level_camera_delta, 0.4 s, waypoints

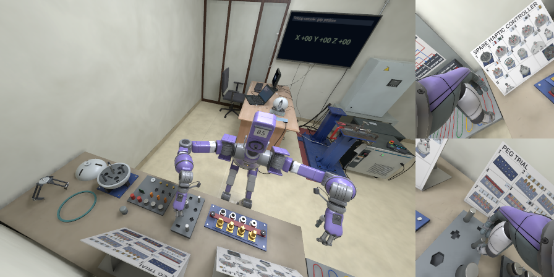R -104 911 421, 0 100 0, -31 0 -95, 23, tips 15 28 124, 23 66 126, 7 66 125, -11 40 66. L 569 757 266, 0 100 0, 31 0 95, 50, tips 15 -14 124, 24 -80 125, 6 -79 125, -10 -40 66. Base. Camera 1000, 3 63 78, 100 -6 0

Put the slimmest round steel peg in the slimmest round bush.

R500514500500500500487t500506500i500492500m500493500r501500500 L500500500500500500501t500500500m500499500r500500500 B500500500
